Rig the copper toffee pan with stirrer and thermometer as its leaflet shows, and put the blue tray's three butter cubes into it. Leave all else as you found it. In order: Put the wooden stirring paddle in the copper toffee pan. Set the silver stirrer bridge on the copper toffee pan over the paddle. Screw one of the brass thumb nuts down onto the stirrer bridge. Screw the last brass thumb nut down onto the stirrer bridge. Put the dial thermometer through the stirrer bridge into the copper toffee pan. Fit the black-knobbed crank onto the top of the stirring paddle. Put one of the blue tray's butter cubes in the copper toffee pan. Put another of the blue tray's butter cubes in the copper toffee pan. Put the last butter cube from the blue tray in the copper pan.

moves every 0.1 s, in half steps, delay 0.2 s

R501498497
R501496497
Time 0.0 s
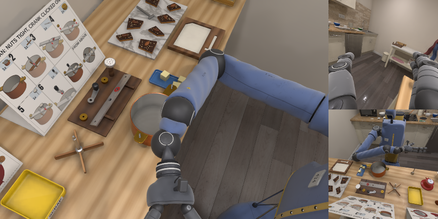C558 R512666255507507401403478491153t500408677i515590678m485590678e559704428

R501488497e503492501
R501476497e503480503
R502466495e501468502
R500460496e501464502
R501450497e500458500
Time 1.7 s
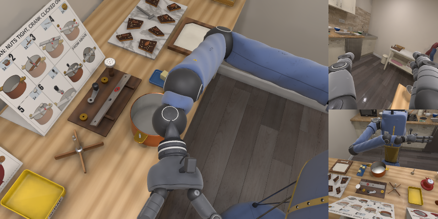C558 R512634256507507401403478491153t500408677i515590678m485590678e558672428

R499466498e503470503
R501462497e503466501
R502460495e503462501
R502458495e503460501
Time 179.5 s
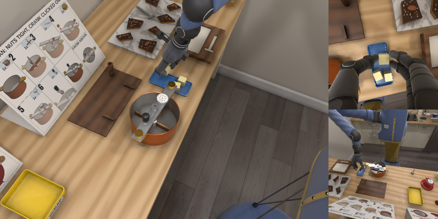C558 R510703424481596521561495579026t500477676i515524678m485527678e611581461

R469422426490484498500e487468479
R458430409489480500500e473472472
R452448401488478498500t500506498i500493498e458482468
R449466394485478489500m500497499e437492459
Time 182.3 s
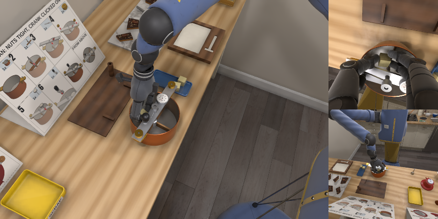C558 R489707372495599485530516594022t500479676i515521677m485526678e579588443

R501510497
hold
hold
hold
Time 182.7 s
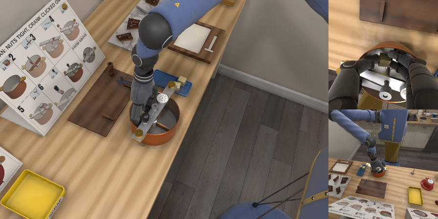C558 R489709372495599485530516594022t500479676i515521677m485526677e579590443

Rt500501500i500499500m500499500
Rt500499500i500501500m500501500
Rt500498500i500502500m500502500
Rt500496500i500504500m500504500
Rt500496500i500505500m500504500
Rt500494500m500502500
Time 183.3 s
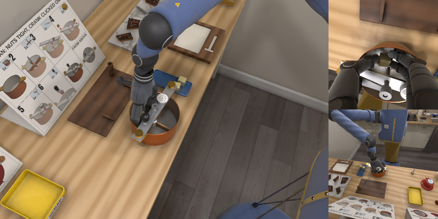C558 R489709372495599485530516594025t500478676i515522677m485527678e579590443

Rt500495500i500503500m500499500
hold
hold
Rt500499500i500501500
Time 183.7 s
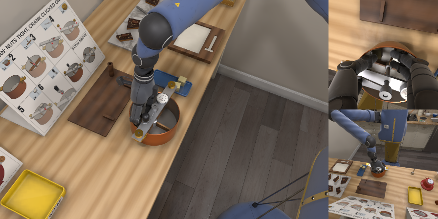C558 R489709372495599485530516594035t500472676i515527677m485530678e579590443

hold
hold
R501470497t500497500i500505500m500503500
R499442498i500505501e510466494
R501424497
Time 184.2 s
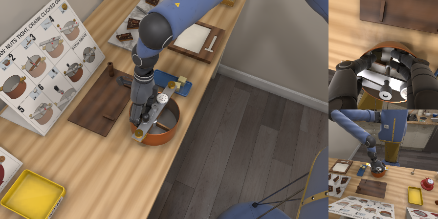C558 R489707372495599485530516594037t500470676i515529678m485529678e579588443

R504420500502502499500i500501500
R519428525504514498500
R535446548507526497500
R546464557510540498500
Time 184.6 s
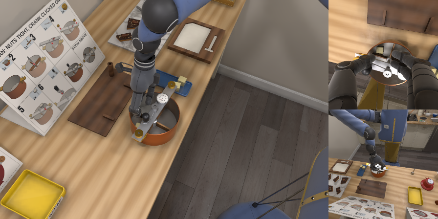C558 R490691374494599487535514593042t500467676i515532678m485532678e585578443

R549480555513552501500e546486526
R550490551513556505500e547490528
R549494544512556508500e545496529
R550498546509558507500e543496525
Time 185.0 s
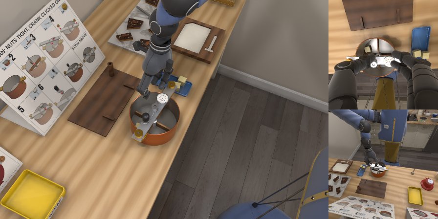C558 R501686387490599497565509575042t500467676i515532678m485532678e596575449

R547502545507558506500e541474509
R545506546504558500500e529474503
R544506542505556496500e518494507
R539514542504556490500e502486495
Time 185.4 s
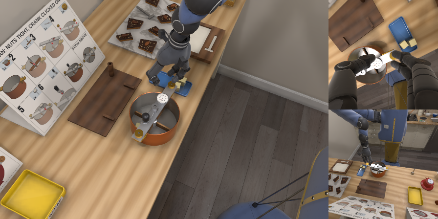C558 R512687400488599509593509535042t500467676i515532678m485532678e606570453

R538520545505556485500e490476480
R536522544508556484500e477480475
R535528542513554484500e466478465
R534538544515554485500e458490468
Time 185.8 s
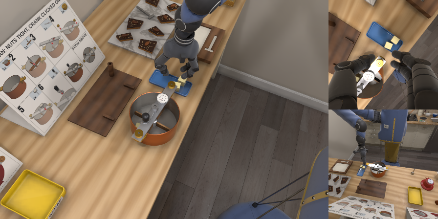C558 R521692410503599515600498492042t500467676i515532678m485532678e605566450

R531544543519552488500e458516483
R526548535517540493500e465530495
R518546523512524497500
R508526510506512500500
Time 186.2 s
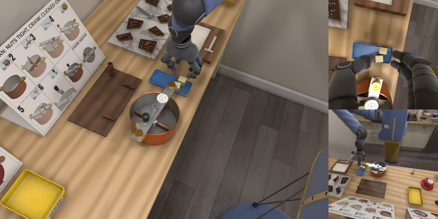C558 R527701419516596522592494461042t500467676i515532678m485532678e598567446

hold
hold
hold
R501498497
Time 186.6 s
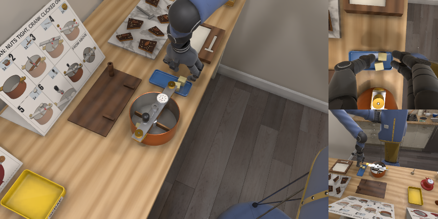C558 R528705420517596524589495456042t500467676i515532678m485532678e596569446

hold
hold
hold
R499510498
R498522501500498500500
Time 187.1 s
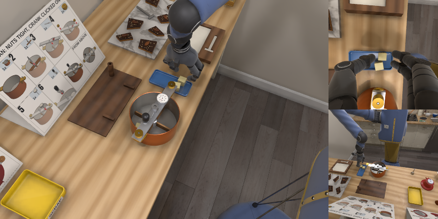C558 R528705420517596524590495456042t500467676i515532678m485532678e596569446

R499522503
R500512500
R501516497
R503524497
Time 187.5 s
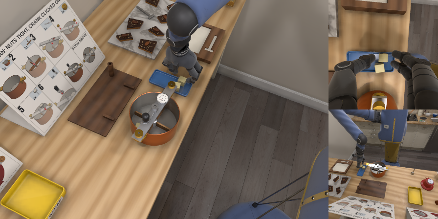C558 R528710421517596524590495456042t500467676i515532678m485532678e594573447

R501522497
R501516497
R501514497
R501512497
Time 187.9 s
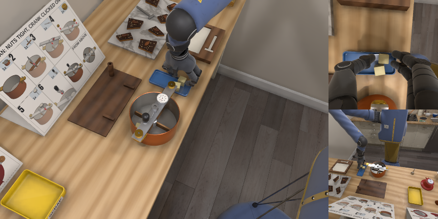C558 R528715421517596524590495456042t500467676i515532678m485532678e593576447

R501506497
hold
hold
Rt500504500i500497500m500497500
